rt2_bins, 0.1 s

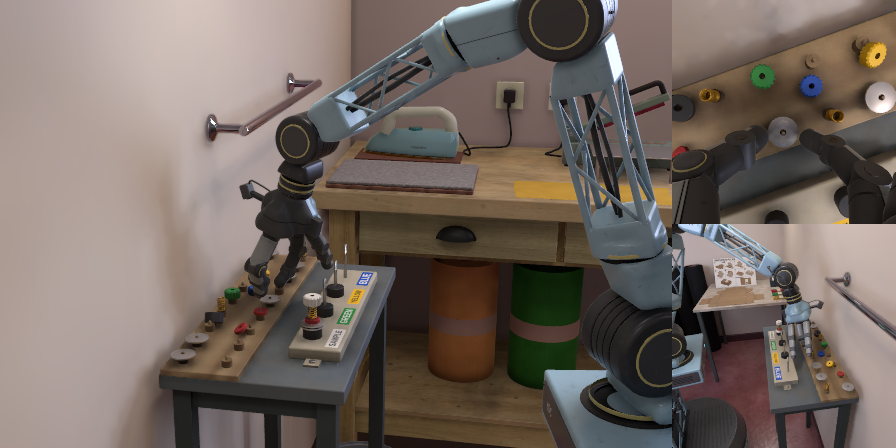R 633 -237 48, 24 -16 -96, -54 -84 0, 32, tips 0 -29 176, 30 125 157, 0 26 178, -30 125 157. Camera 495 1294 607, 2 -96 -28, -100 -2 0

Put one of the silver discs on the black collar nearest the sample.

0 128 128 126 128 128 128 217 128 129 128 128 128 128 128 127 128 128 128 128
